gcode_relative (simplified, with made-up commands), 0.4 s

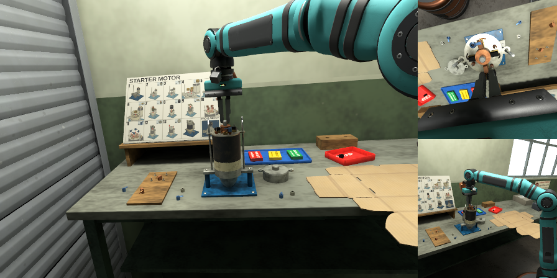R 761 21 224, 0 0 -100, 43 90 0, 8. Camera 61 352 385, 90 -35 -28, -38 -92 -8

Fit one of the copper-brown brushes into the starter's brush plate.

G91 G1 X-0.6 Y-0.2 Z-3.4 A0.0 B0.0 C0.0 S0.0
